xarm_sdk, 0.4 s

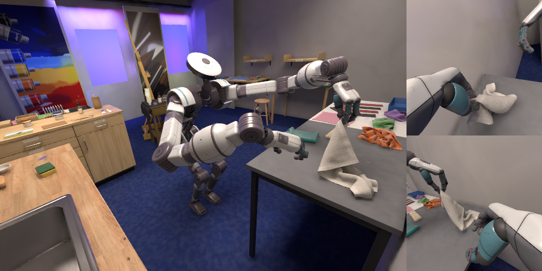R 864 -172 994, -21 60 -77, 94 35 1, 49, tips 21 24 153, 30 93 155, 5 93 154. L 964 131 1073, 7 8 -99, -83 56 -2, 0, tips 22 -52 153, 26 -69 156, 5 -62 155. Base. Camera 1176 -867 1407, -72 57 -41, 65 76 -8
right.set_servo_cartesian([863.7, -172.1, 994.4, 179.0, -39.3, 111.2])
right.set_gripper_position(351)
right.move_thumb(20.9, 23.5, 153.3)
right.move_index(29.5, 93.0, 154.8)
right.move_middle(5.5, 93.1, 154.3)
left.set_servo_cartesian([963.6, 131.2, 1072.8, -179.0, 6.0, -123.9])
left.set_gripper_position(0)
left.move_thumb(22.1, -52.4, 153.4)
left.move_index(26.2, -68.9, 155.6)
left.move_middle(4.9, -61.6, 154.7)
base.move(0.0, 0.0, 0.0)

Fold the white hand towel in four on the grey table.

right.set_servo_cartesian([852.5, -172.5, 1001.7, 178.1, -44.4, 108.0])
right.move_thumb(21.1, 23.8, 153.3)
right.move_index(29.5, 93.1, 154.8)
right.move_middle(5.5, 93.2, 154.3)
left.set_servo_cartesian([950.4, 130.4, 1104.7, -178.3, 15.0, -128.1])
left.move_thumb(24.9, -82.5, 139.4)
left.move_index(28.8, -45.6, 146.1)
left.move_middle(6.5, -51.6, 149.1)
base.move(0.0, 0.1, 0.0)
